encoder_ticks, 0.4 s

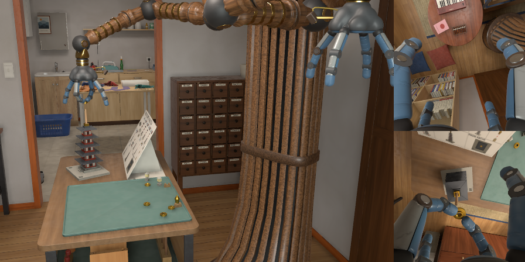R joints 91 97 -115 91 99 -65 -32, 482 -741 369, 1 2 -100, 88 47 1, 19, tips 0 -19 163, 116 0 176, 0 20 163, -115 0 177. L joints -15 88 74 117 -96 -105 -13, 471 563 608, 0 0 -100, 0 -100 0, 195, tips 0 110 179, 110 0 179, 0 -110 179, -110 0 179. Torso joints 601. Base. Camera 1467 983 721, -69 -67 -25, -70 72 1
3084,3156,739,3085,3173,1310,1689,19,0,-19,163,116,0,176,0,20,163,-115,0,177,1877,3053,2885,3384,953,851,1900,195,0,110,179,110,0,179,0,-110,179,-110,0,179,601,0,0,2048

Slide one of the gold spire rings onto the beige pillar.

3087,3151,739,3075,3172,1308,1679,4,0,-13,160,116,0,176,-1,11,157,-116,0,177,1877,3053,2885,3384,953,851,1900,195,0,110,179,110,0,179,0,-110,179,-110,0,179,600,0,0,2048
